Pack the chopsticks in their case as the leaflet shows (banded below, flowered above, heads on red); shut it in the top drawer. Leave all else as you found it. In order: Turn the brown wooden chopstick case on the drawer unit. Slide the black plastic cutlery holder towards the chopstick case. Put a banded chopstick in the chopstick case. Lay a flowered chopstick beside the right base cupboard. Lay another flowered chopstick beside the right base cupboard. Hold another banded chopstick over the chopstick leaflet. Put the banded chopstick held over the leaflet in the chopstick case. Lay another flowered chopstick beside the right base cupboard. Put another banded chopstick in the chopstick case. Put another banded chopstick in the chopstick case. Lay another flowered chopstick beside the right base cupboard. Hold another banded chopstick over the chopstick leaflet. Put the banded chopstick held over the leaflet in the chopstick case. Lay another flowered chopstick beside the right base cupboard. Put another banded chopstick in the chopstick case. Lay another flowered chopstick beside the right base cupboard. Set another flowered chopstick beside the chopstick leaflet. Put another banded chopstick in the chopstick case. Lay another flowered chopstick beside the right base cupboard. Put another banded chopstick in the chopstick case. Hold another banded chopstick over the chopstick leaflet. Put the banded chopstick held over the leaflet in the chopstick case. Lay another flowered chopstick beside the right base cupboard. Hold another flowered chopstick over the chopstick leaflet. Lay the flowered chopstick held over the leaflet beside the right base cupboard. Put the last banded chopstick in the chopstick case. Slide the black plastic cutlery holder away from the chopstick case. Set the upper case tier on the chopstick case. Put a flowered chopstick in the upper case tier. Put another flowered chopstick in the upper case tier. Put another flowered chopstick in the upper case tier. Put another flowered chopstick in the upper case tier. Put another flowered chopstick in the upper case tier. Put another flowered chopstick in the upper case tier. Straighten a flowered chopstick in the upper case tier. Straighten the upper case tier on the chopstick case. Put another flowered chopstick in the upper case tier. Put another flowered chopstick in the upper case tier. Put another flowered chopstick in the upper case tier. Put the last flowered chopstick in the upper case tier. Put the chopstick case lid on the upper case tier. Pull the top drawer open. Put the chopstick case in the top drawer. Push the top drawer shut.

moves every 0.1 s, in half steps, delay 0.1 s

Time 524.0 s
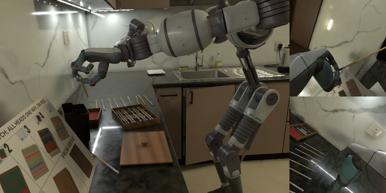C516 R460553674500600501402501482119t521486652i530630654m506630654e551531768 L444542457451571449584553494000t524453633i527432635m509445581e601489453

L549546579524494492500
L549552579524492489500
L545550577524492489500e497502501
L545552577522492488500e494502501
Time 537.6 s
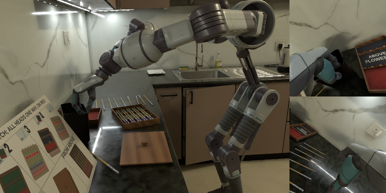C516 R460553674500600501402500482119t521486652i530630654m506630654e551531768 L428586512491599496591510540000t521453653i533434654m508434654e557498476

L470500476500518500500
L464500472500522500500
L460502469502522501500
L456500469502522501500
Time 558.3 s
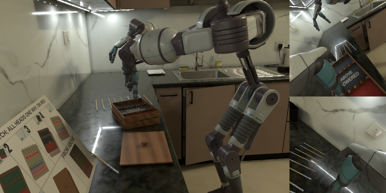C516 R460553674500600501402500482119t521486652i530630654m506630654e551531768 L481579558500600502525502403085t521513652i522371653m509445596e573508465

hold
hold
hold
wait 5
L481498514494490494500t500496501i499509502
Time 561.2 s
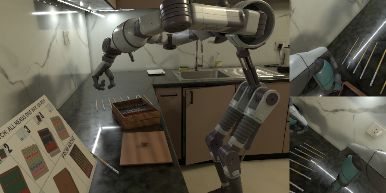C516 R460553674500600501402500482119t521486652i530630654m506630654e551531768 L441582587521597491595477480010t524464634i526423635m508445593e532488507

L464512529501468517500t500501500i500501500m500501500
L465512528502468518500t500497501m500500501
L466516526504470519500t500501501m500500502
L467516526506472520500t501495498i501504498m500500498
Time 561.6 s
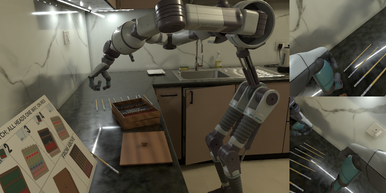C516 R460553674500600501402500482119t521486652i530630654m506630654e551531768 L433585593512599495599488504007t524463633i527425635m509446592e528489515

L469520523504472519500t500498500i500499500m500500501e485518531
L480532516503482514500m500500501e488518526
L494544506
L502550501
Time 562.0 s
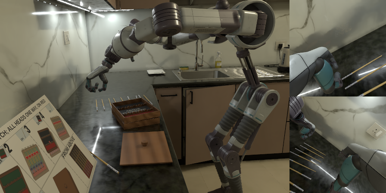C516 R460553674500600501402501482119t521486652i530630654m506630654e551531768 L427589597501600500598499521005t525460633i527425634m509446593e524493521

L503552499
L501542498500500500500
L501534498
L500524500
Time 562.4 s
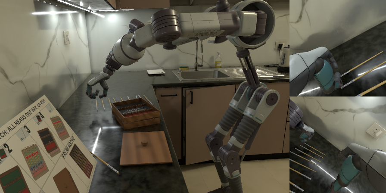C516 R460553674500600501402500482119t521486652i530630654m506630654e551530768 L427599597500600500598500522006t524461633i527424635m509445593e524499522

L500518500e497506505
L500510500
L500506500
hold
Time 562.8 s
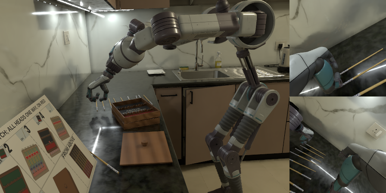C516 R460553674500600501402501482119t521486652i530630654m506630654e551531768 L427603597500600500598500522006t524461633i527424635m509445593e523501523

hold
hold
hold
L496522500
L491544496
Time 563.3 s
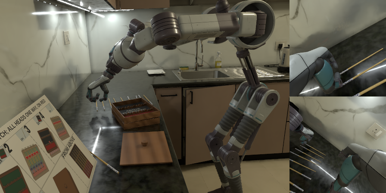C516 R460553674500600501402500482119t521486652i530630654m506630654e551531768 L427603597500600500598500522006t524461633i527424635m509445593e523501523

L491554496
L491540496e497522512
L496528500
L498516499
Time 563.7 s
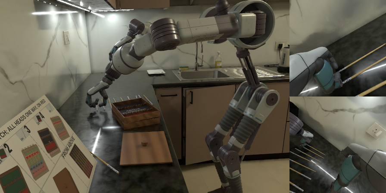C516 R460553674500600501402501482119t521486652i530630654m506630654e551531768 L425612597501600500598499522006t524461633i527424635m509445593e523508525

L501516498
L501514498500502500500
hold
L500508500500500500500
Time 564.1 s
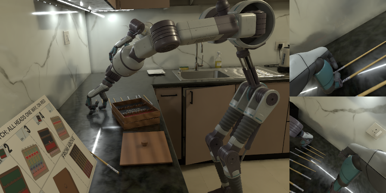C516 R460553674500600501402500482119t521486652i530630654m506630654e551531768 L425615597500600500598500521005t524460633i527424634m509445593e523510526

Li499499501
hold
Li499499502
Lt500499501i500500502
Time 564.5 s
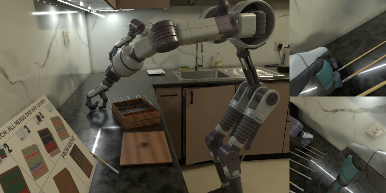C516 R460553674500600501402500482119t521486652i530630654m506630654e551531768 L425615597500600500598500521005t524460633i527424634m509445593e523510526

Lt500495500i500503501
Li501504501
Lt500495500
Lt500497500i501504501
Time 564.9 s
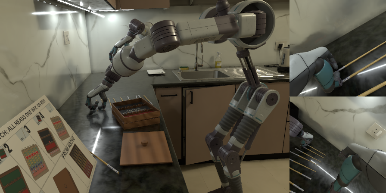C516 R460553674500600501402500482119t521486652i530630654m506630654e551531768 L424615597500600500598500521001t524457633i527426635m509445593e523510526

Lt500497500i500504501
Lt500497500i500504501
Lt500496500i500504501
Lt500496500i500504501
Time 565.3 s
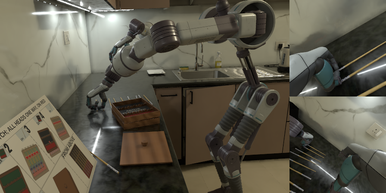C516 R460553674500600501402500482119t521486652i530630654m506630654e551531768 L424615597500600500598500521000t524453633i528431635m509445593e523510526

Lt500500499i500501500m500500499
Lt500498498i500502498m500501496
hold
Lt501496499i501504499m500500496
